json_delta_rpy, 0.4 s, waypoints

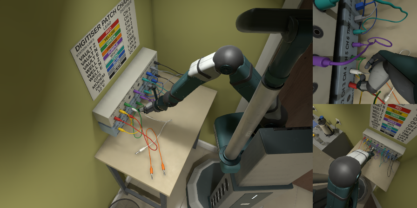R 248 565 984, -12 92 -38, 49 -28 -83, 13, tips 18 28 106, 17 67 108, 6 44 76. Base. Camera -418 452 2004, 57 2 -82, -3 -100 -4

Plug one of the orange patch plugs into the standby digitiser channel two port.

{"arm": {"position": {"x": -4.3, "y": -28.1, "z": 17.5}, "rotation": {"roll": 0.0, "pitch": 0.0, "yaw": -0.5}, "grip": 0.12, "thumb": {"thumb_x": 0.0, "thumb_y": 1.0, "thumb_z": 0.0}, "index": {"index_x": 0.2, "index_y": -1.1, "index_z": 0.8}, "middle": {"middle_x": 0.0, "middle_y": 0.1, "middle_z": -0.2}}, "base": {"forward": -0.1, "left": 0.0, "turn_left": 0.0}}
